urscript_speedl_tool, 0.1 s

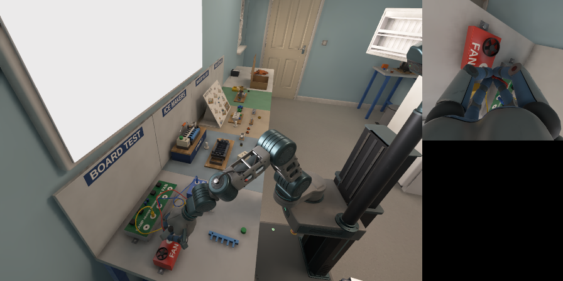R -150 730 410, -52 85 1, -65 -40 65, 7, tips 0 -11 158, 14 0 157, 0 15 158, -13 0 157. Base. Camera 824, 1 57 82, 100 -2 0

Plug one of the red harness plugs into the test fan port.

speedl(in_tool([-0.005, -0.017, 0.015, 0.02, 0.10, 0.04]), a=5)
rq_move(255)
set_thumb([0.000, 0.000, 0.000])
set_index([0.000, 0.000, 0.000])
set_middle([0.000, 0.000, 0.000])
set_ring([0.000, 0.000, 0.000])
set_base([0.000, 0.000, 0.00])
